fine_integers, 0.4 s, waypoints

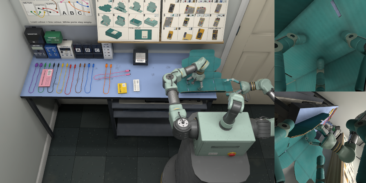R 454 -171 890, 4 94 -34, 2 34 94, 108, tips 0 -62 146, 54 31 146, -54 31 146. L 562 25 816, 1 1 -100, 10 100 1, 70, tips 0 52 146, 33 -18 144, -34 -19 145. Base. Camera -622 443 2421, 57 1 -82, 1 -100 -1
45390,-17138,89023,606,25514,17879,10820,0,-6212,14645,5355,3094,14632,-5399,3113,14635,56172,2522,81575,1500,31271,183,7001,0,5218,14638,3281,-1838,14414,-3418,-1924,14473,0,0,0

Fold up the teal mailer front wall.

45486,-17240,88986,613,25527,17872,10817,0,-6240,14697,5384,3124,14628,-5428,3142,14631,55990,2538,80413,1512,31361,-19,11321,0,5970,14733,5867,-3400,14561,-5734,-3360,14544,0,0,0
